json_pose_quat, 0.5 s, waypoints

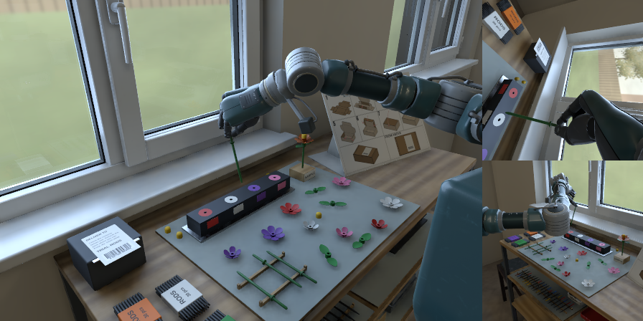R 636 68 1050, 69 -4 -72, 8 100 2, 0, tips 15 39 125, 16 54 126, 6 45 65, -10 42 58, -22 41 53. Base. Camera -43 375 1329, 82 -40 -42, -45 -89 -3
{"arm": {"position": [0.636, 0.068, 1.050], "rotation": [0.372, 0.042, 0.927, -0.004], "gripper": 0.000, "thumb": [0.015, 0.039, 0.125], "index": [0.016, 0.054, 0.126], "middle": [0.006, 0.045, 0.065], "ring": [-0.010, 0.042, 0.058], "little": [-0.022, 0.041, 0.053]}, "base": [0.000, 0.000, 0.000]}

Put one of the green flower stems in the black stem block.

{"arm": {"position": [0.662, 0.061, 0.999], "rotation": [0.483, 0.079, 0.872, 0.006], "thumb": [0.017, 0.049, 0.122], "index": [0.018, 0.044, 0.123], "middle": [0.006, 0.045, 0.064], "ring": [-0.010, 0.041, 0.058], "little": [-0.021, 0.041, 0.052]}}
